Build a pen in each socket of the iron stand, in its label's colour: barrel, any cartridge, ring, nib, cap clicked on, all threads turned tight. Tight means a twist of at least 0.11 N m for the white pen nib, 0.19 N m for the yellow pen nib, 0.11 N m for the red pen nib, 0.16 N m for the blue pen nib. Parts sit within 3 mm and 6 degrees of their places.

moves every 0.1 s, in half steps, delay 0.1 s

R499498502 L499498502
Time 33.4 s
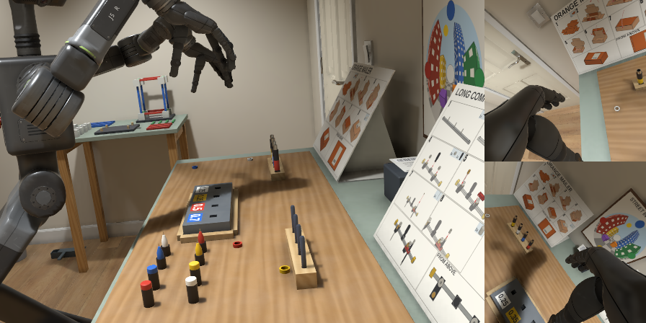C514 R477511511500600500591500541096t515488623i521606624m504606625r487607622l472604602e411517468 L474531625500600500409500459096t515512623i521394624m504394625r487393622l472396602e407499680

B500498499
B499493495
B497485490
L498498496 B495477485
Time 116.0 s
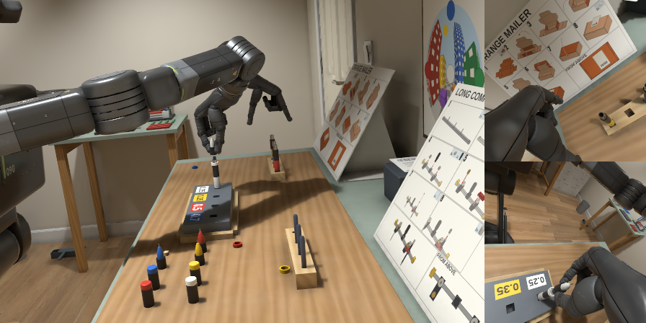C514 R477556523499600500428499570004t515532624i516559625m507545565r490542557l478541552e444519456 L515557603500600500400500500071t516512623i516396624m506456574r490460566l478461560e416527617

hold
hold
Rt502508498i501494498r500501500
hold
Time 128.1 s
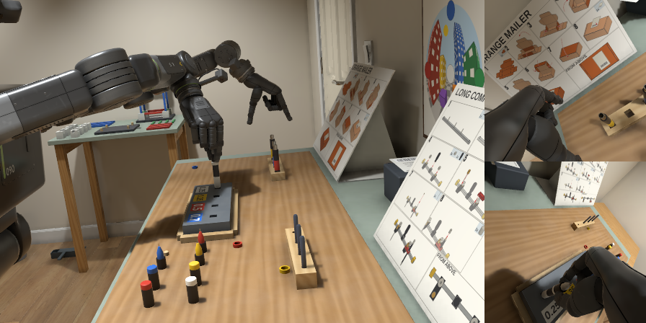C514 R477561523500600500549500413004t515533624i516559626m507545563r490543556l478542551e438510471 L515556603500600500400500500071t516512623i516396624m506456574r490460566l478461560e416527617

Rt502505499i501495499m500500502
R498498499500496500500t501502500i500498500m500501500r500500499l500501500
R497498497500486500500t500499500i500499500m500500498l500501499
R497498497502452501500t500499500i500501500m500500498
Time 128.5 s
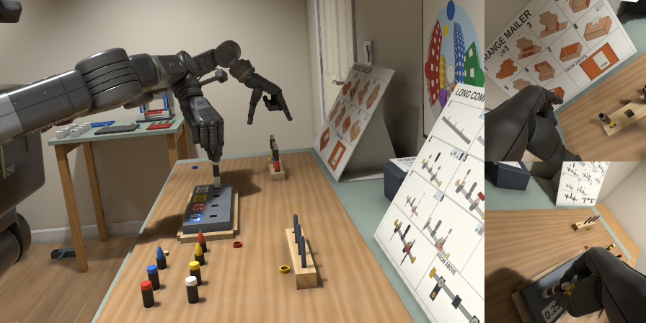C514 R477561523500600500551500414005t515532624i516560626m507545564r490542557l478542552e438510471 L515556603500600500400500500071t516512623i516396624m506456574r490460566l478461560e416527617

R498498499502414501500t500498500i500501500l500500499e514474429
R498498496500388500500t500498500i500502500e518484401
R498498496500382500500t500496500i499505499e520510395
R497496497500382500500t500497500m500498504r500498503l500499501
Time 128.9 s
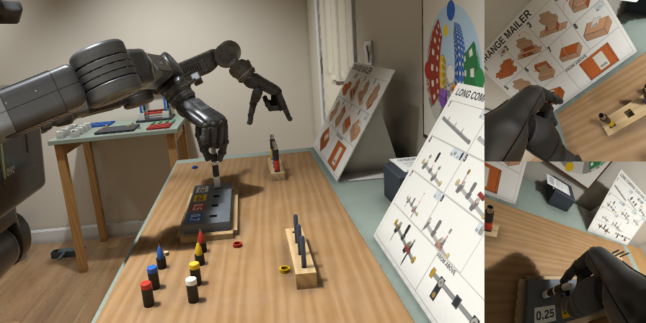C514 R477561523499600500591500459008t515530624i516561626m507545563r490542556l478542551e441507458 L515556603500600500400500500071t516512623i516396624m506456574r490460566l478461560e416527617

R497496497500382500500t500499500m500499507r500498506l501497504
R497498497500382500500m500499505r500499505l501498506
R498498499502384501500r500500503e499534415
R500498497502392501500m499500502r500500502l500500503
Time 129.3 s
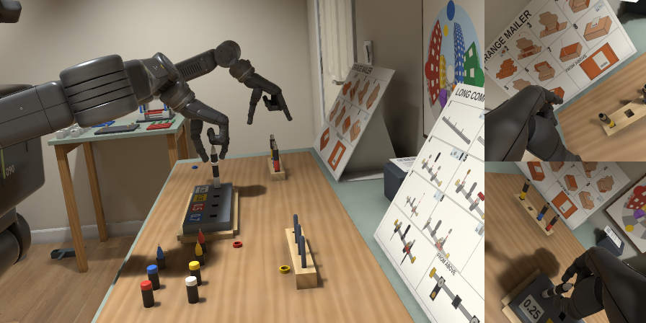C514 R477561523500600499592501540012t515528624i515566625m507543568r490540561l479539556e443512436 L515556603500600500400500500071t516512623i516396624m506456574r490460566l478461560e416527617

R500498497503400500500r500500502
R500498497502404501500m500500502r500500502l500500502
R500498497502404501500i500499500m500500502r500500502
R500498500502404501500m500500502r500500502
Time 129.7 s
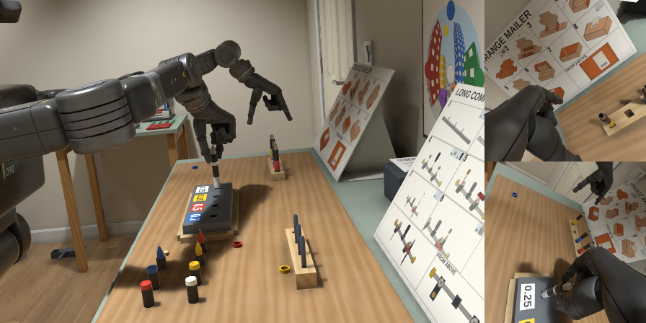C514 R477561523500600499544501590012t515528624i515566625m506543570r490540564l478539559e443520427 L515556603500600500400500500071t516512623i516396624m506456574r490460566l478461560e416527617

R498500499500402500500m500500502r500500502
R498498499501396498500m500500502
R497498497501392498500m500500502e507508590
R496498499500390500500m500501502e501482614
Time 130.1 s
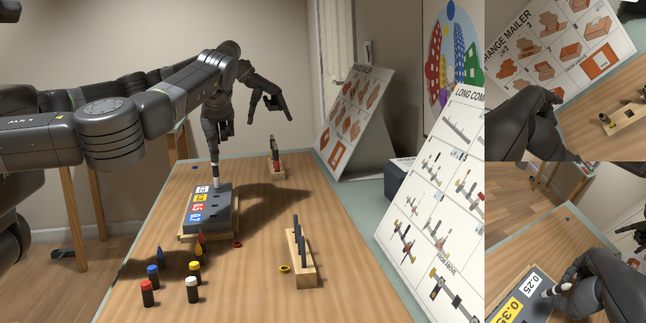C514 R477561523500600499475500597011t515528624i515566625m506543572r490540566l478539559e445529435 L515556603500600500400500500071t516512623i516396624m506456574r490460566l478461560e416527617

R496496499500406500500e492464609
R496496499501446498500
R498496496501480498500
hold
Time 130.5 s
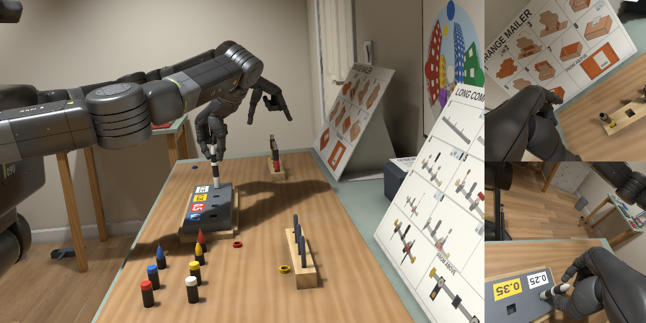C514 R477561523500600500430500571012t515528624i515566625m507543574r490540566l478539559e445524453 L515557603500600500400500500071t516512623i516396624m506456574r490460566l478461560e416527617

hold
hold
R498498499
hold
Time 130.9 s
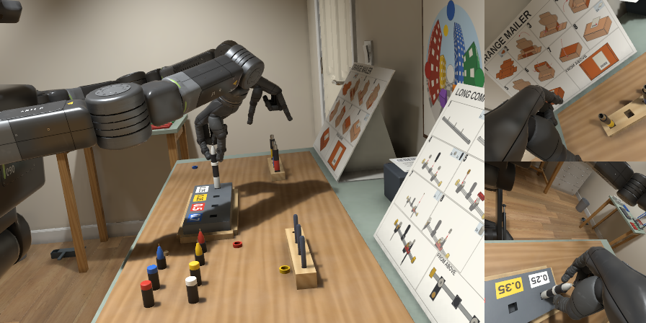C514 R477561523500600500429500571012t515528624i515566625m507543574r490540566l478539559e444524454 L515556603500600500400500500071t516512623i516396624m506456574r490460566l478461560e416527617

R500498497
R500498497
hold
hold
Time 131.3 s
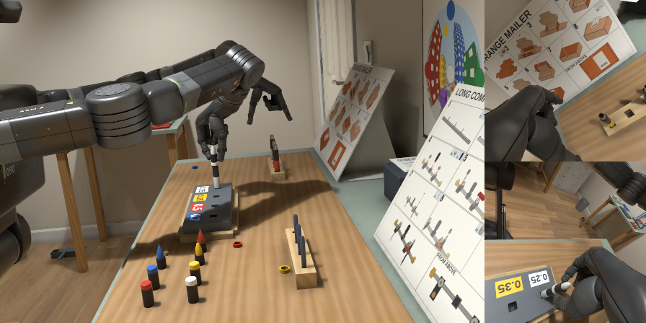C514 R478561523500600500429500571012t515528624i515566625m507543574r490540566l478539559e444524454 L515556603500600500400500500071t516512623i516396624m506456574r490460566l478461560e416527617

hold
R497496497500506500500t500502500i500498500
R497498497500512500500t500505500i500495500e501492486
R497498497500516500500t500505500
R497498497500516500500t500505500i501495500
R497498497500514500500t500505500i501495500
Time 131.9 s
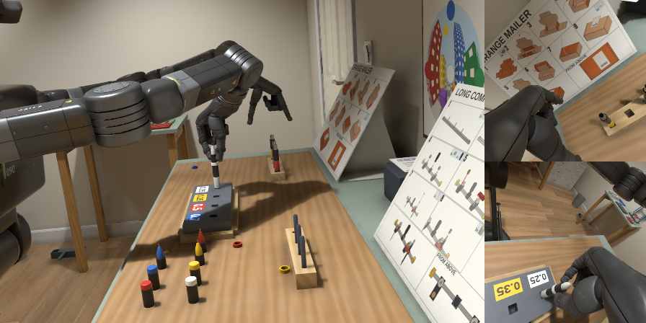C514 R477561523500600500434500575006t515532625i515562625m507543574r490540566l478539559e445523451 L515556603500600500400500500071t516512623i516396624m506456574r490460566l478461560e416527617

R498498496500520500500t500502499i500498499
R500498497498554499500t501506498i501494498m500500499r500500499l501500499
R500498497500590497500t501510496i501490496m500500497r500500497l501500497e497488405
R497498497501606498500t501511497
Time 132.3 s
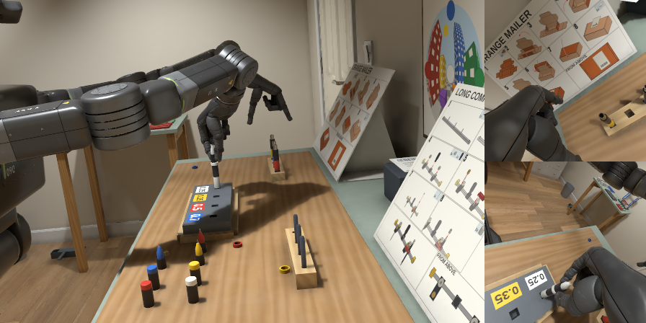C514 R478561523500600499451501587004t515533624i516560625m507544574r490540566l479539559e445523444 L515556603500600500400500500071t516512623i516396624m506456574r490460566l478461560e416527617

R495496496503604500500t502511497i502490497m500500497r500500497
R496498499503598500500m500500497r500500497l500500498e483442451
R497496500503590500500m500500497l500500498
R497496500502588501500i501490497m500500497r500500497l501501498
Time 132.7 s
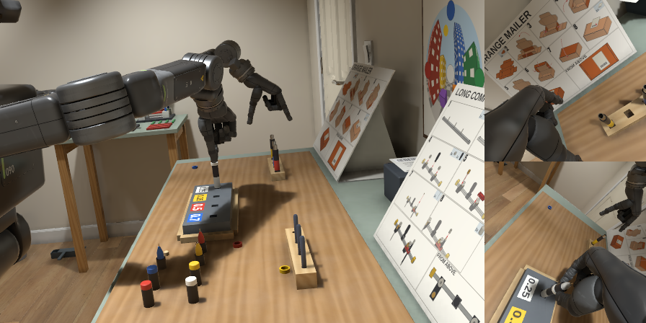C514 R478561523500600499520501598003t514534624i516559625m507544570r490540562l479539556e443516428 L515556603500600500400500500071t516512623i516396624m506456574r490460566l478461560e416527617

R497498500502586501500t503511497m500500497r500500497l501501498e481422521
R496498499500586500500t503507498i500494498m500500497l500501498e489448530
R497498497500590500500m500500497r499501498l500500498e499478540
R498498499500602500500t503508498i501493498m500500497l500501498
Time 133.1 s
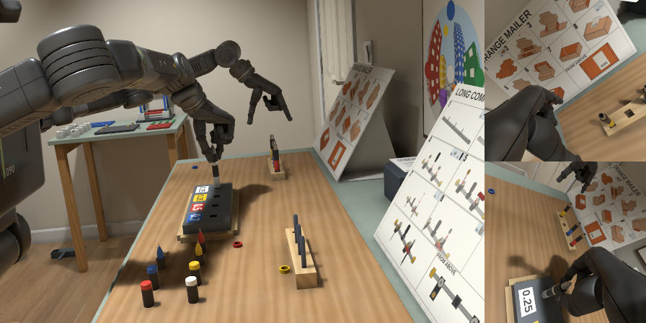C514 R477561523500600499572501569003t514534624i516559625m507544566r491540559l479541553e439501430 L515556603500600500400500500071t516512623i516396624m506456574r490460566l478461560e416527617

R500498500500612500500t503509497i501492497m500501498r500501499l500501499
R500496500500618500500t503511497i501491497m500501498r500501499
R498498499500618500500i501490497r500501499e507526600
R497498497500618500500r500501499l500500499e515564599
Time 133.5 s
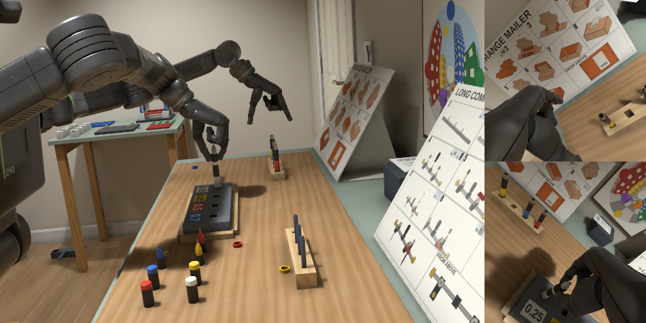C514 R478561523499600500600501502003t515534624i516559625m507545563r490541557l479541552e439498445 L515556603500600500400500500071t516512623i516396624m506456574r490460566l478461560e416527617

R495500496499618502500r500501499
R495500496499616502500
R494498498499600502500
R494498498499558502500
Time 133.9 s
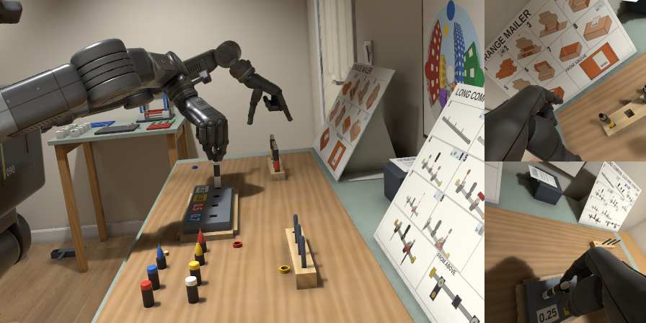C514 R478561523500600501570500428003t515534624i516559625m507545563r490542556l478541551e439508464 L515557603500600500400500500071t516512623i516396624m506456574r490460566l478461560e416527617

Rt503509497i501492497
R495498496500502500500t503505498i501496498
Rt502504499i500497499m500500502r500500501l500500501
Rm500499503r500500502l500499502
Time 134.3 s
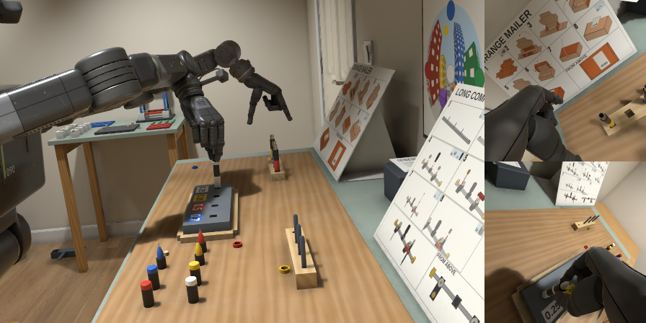C514 R478561523500600500549500413004t516533624i516560625m507545563r490542556l478541551e438510471 L515556603500600500400500500071t516512623i516396624m506456574r490460566l478461560e416527617

hold
Rt501504499
R498498499500496500500t500501500i500498500m500501500
R498498499500488500500t500499500i500500499m500501499r500500499l500501499
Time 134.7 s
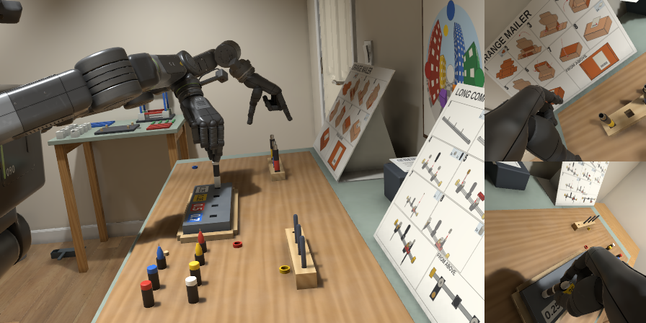C514 R477561523500600500549500413004t516534624i515561625m507544565r490542558l478541553e438510471 L515556603500600500400500500071t516512623i516396624m506456574r490460566l478461560e416527617

R498498496500454500500t500499500i500501500
R498498496502414501500t501498500i500502500m500500499
R498498496502388501500t501497500i500503500
R497498497500380500500t500497500
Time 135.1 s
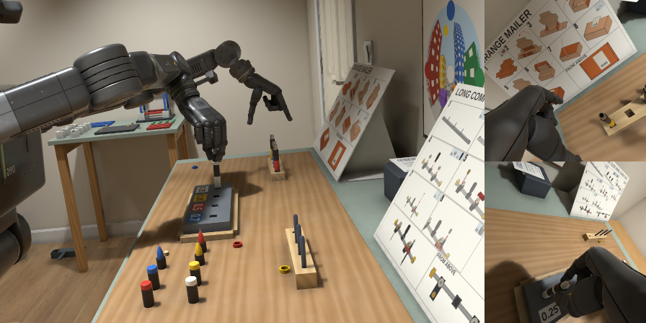C514 R478561523499600500574500433007t516532624i515562625m507545564r490542557l478541552e440508463 L515557603500600500400500500071t516512623i516396624m506456574r490460566l478461560e416527617

R497498497500380500500m500500502r500500502l501499502e515520392
R497498497502382501500i499501500m499501504r500497503l501498503
R498498499503384500500t499499500m499499507r500498506l500499502
R498498499503386500500i500501500m500500504l500499505
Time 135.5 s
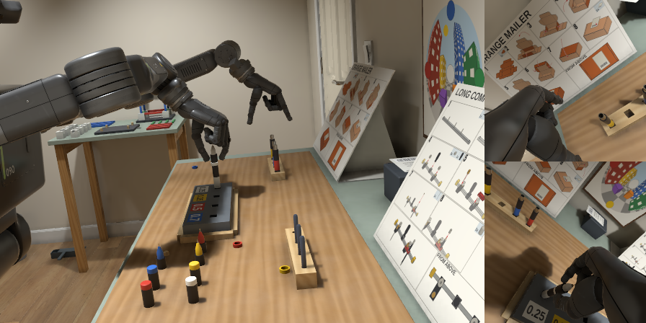C514 R477561523499600499599501510011t516529624i515565625m507545566r490541559l478540553e443511441 L515556603500600500400500500071t516512623i516396624m506456574r490460566l478461560e416527617

R498498499500392500500r500500504e498536439
R500498497502400501500m500500502l501499504
R498498499502404501500r500500502l501500502
R500500497502406501500
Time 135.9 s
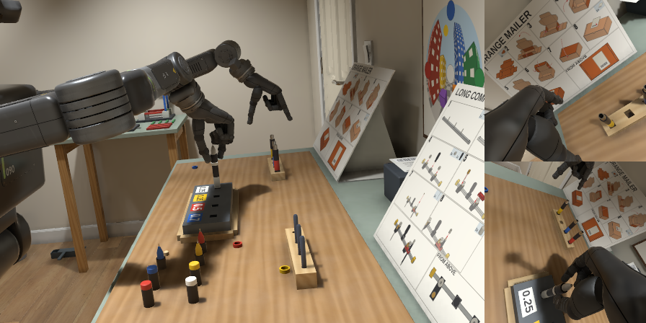C514 R477561523500600499564501576012t515528624i515566625m507544570r490540564l478539558e443518428 L515556603500600500400500500071t516512623i516396624m506456574r490460566l478461560e416527617

R500498497503404500500m500500502e508536522
R498498499501400498500m500500502
R498498499501396498500
R497498500500392500500m500500501
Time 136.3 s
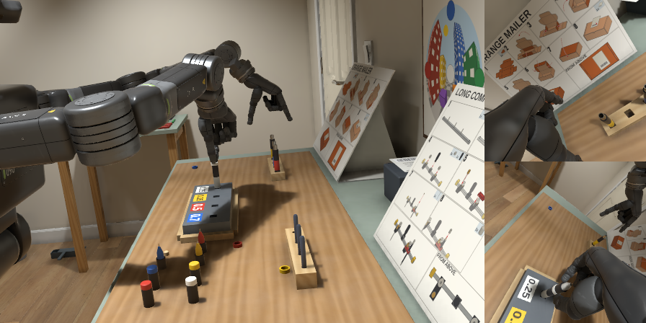C514 R478561523500600499503501600011t515528624i515566625m506544573r490540566l479539559e445526431 L515557603500600500400500500071t516512623i516396624m506456574r490460566l478461560e416527617

R497498497500390500500m500500501e501492617
R496498499500406500500e492470612
R497496497501446498500
hold
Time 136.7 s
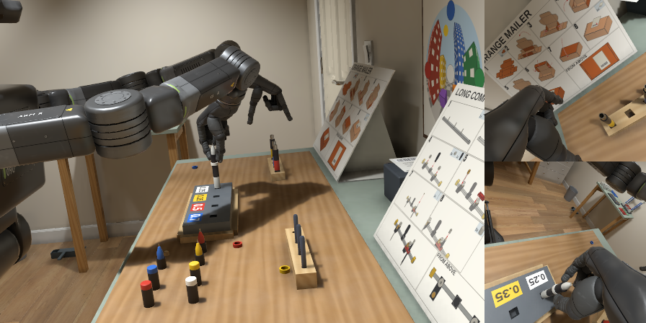C514 R477561523500600500436500576011t515528624i515566625m506544574r490540566l479539559e445526451 L515556603500600500400500500071t516512623i516396624m506456574r490460566l478461560e416527617

R498498493500498500500
hold
hold
hold
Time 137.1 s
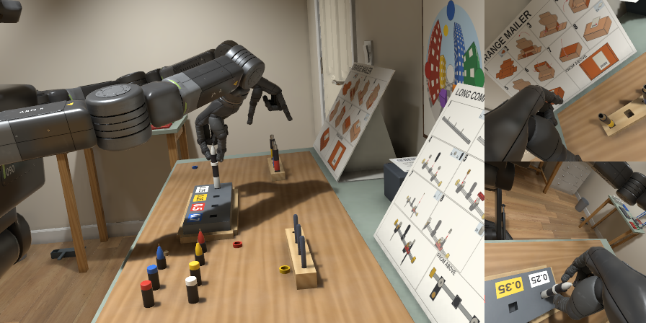C514 R477561523500600500430500571011t515528624i515566625m506544574r490540566l479539559e444525454 L515556603500600500400500500071t516512623i516396624m506456574r490460566l478461560e416527617

R498498499498506499500t500501500
R498498499498512499500t500505500i500496500e500492490
R498498496501514498500
R497496497501514498500t500505500i500496500
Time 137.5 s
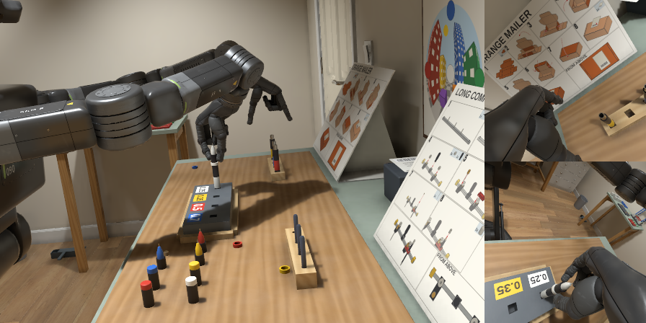C514 R478561523500600499433501574010t515530624i515565625m506544574r490540566l479539559e445524453 L515556603500600500400500500071t516512623i516396624m506456574r490460566l478461560e416527617

R497498497500514500500t500504500i500496500
R497498497500522500500t500504500i500496500
R498498499500556500500t500502499i500498499
R500498497500590500500t501507498i501494498m500500498r500500499l500500499e497488405
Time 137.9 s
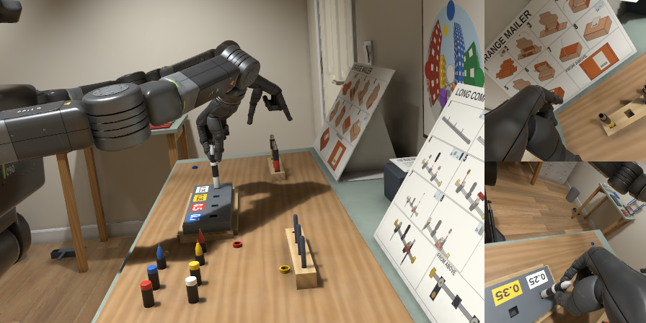C514 R477561523500600499441501581004t515534625i515561626m506544574r490540566l479539559e445524448 L515556603500600500400500500071t516512623i516396624m506456574r490460566l478461560e416527617

R498498496501604498500t502510496i502491496m500500497r500500497l500500497
R495498496501604498500t502511497i502490497m500500497
R494496501503598500500t502510497i501491497m500500497r500500497l501500497e485444452
R496496502503590500500m500500497r500500497l501501498
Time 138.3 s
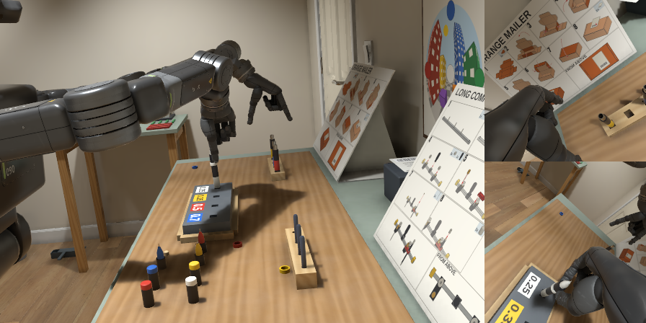C514 R478561523500600499504501600001t514535624i516559625m507544572r490540563l479539557e444519430 L515556603500600500400500500071t516512623i516396624m506456574r490460566l478461560e416527617

R497498500502586501500m500500497l501501498
R497498497502588501500t503508497i501493498m500500497r500500497l500500498
R497498497500590500500t502505498i500497499m500500497l500500498e496464527
R498498499500594500500t503506498i501495499m500500497r500501498l500500498e507500542 Le501500498
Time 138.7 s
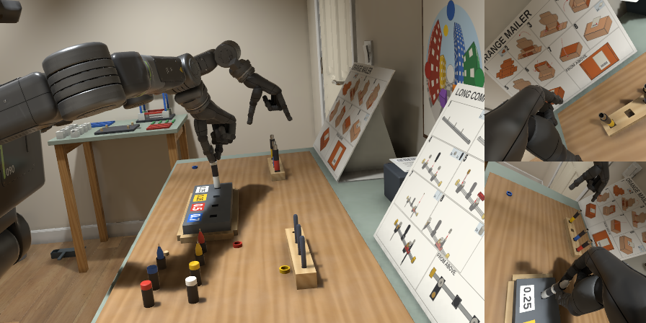C514 R477561523500600499561501579001t514535624i516559625m507544568r491540560l479540554e441506428 L515556603500600500400500500071t516512623i516396624m506456574r490460566l478461560e416527617

R500498500500604500500t503508498i501494498m500500497r499501498l500501498
R498498499500614500500t503509498i501492498m500500497
R498496499500618500500t503511497i501492497m500501498r499501499
R497496500500618500500r500501499l500501499e505516606
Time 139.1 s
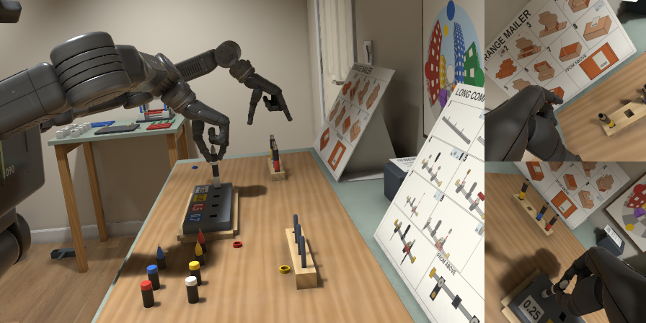C514 R478561523499600500598501520002t514535624i516559625m507544564r490541557l479541552e441504439 L515556603500600500400500500071t516512623i516396624m506456574r490460566l478461560e416527617

R498498499500618500500e502538607
R498498499499616502500r500501499
R497498497499616502500
R494498498499596502500
